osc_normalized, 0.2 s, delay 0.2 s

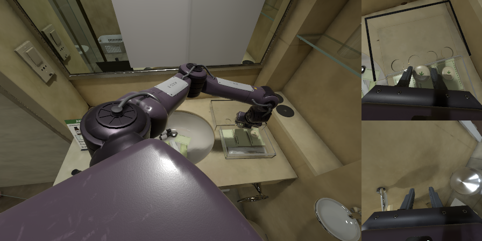R 298 -256 887, 77 -28 -58, -61 -4 -79, 36. L 625 254 891, 34 31 -89, 62 -78 -3, 46. Base. Head 57 52. Camera 95 63 1494, 33 51 -79, 84 -55 0

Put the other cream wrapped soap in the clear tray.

[0.000, -0.002, -0.001, 0.000, 0.000, 0.000, 0.35, 0.015, -0.060, -0.132, -0.022, 0.008, -0.033, 0.29, 0.000, 0.000, 0.000, 0.000, 0.000]
